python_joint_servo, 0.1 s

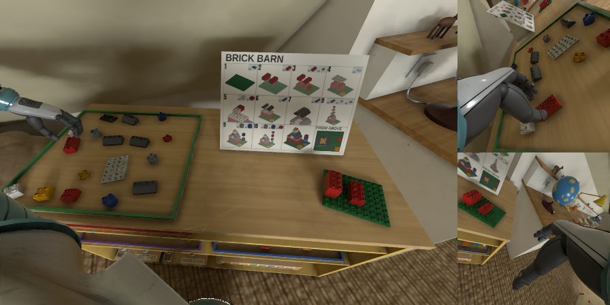R joints 19 82 26 138 77 -88 44, 455 -355 199, 0 0 -100, 100 0 0, 96, tips 15 -12 123, 21 106 124, 4 106 125. L joints 104 98 -105 37 143 -88 -106, 300 720 59, 0 0 -100, -77 64 0, 44, tips 15 -17 124, 21 -76 126, 4 -77 125. Torso joints 112. Base. Head 32 49. Camera 229 41 457, 56 35 -76, 53 -85 0
right.servo_j([0.336, 1.424, 0.460, 2.403, 1.350, -1.529, 0.760])
right.gripper.move(0.096)
right.move_thumb(0.015, -0.012, 0.123)
right.move_index(0.021, 0.106, 0.124)
right.move_middle(0.004, 0.106, 0.125)
left.servo_j([1.819, 1.703, -1.827, 0.649, 2.489, -1.536, -1.849])
left.gripper.move(0.044)
left.move_thumb(0.015, -0.017, 0.124)
left.move_index(0.021, -0.076, 0.126)
left.move_middle(0.004, -0.077, 0.125)
torso.move(0.112)
base.move(0.000, 0.000, 0.000)
head.move(0.559, 0.856)

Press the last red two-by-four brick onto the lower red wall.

right.servo_j([0.336, 1.426, 0.459, 2.403, 1.350, -1.528, 0.760])
left.servo_j([1.817, 1.690, -1.855, 0.621, 2.516, -1.538, -1.869])
